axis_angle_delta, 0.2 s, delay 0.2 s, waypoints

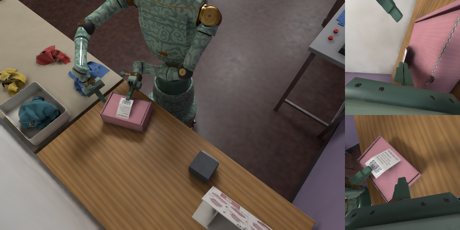R 591 -157 157, 11 51 -85, 91 -39 -12, 0. L 508 -51 129, 97 14 -20, -20 -2 -98, 0. Base. Camera 1132 528 1334, -45 -22 -86, -42 91 0

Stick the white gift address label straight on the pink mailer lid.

right position: -0.1 0.1 0.0; rotation: -0.08 -0.08 0.99 0.7
left position: -0.8 -0.1 -2.1; rotation: -0.10 0.17 -0.98 0.6; gripper: 0.0
base: 0.0 0.0 0.0
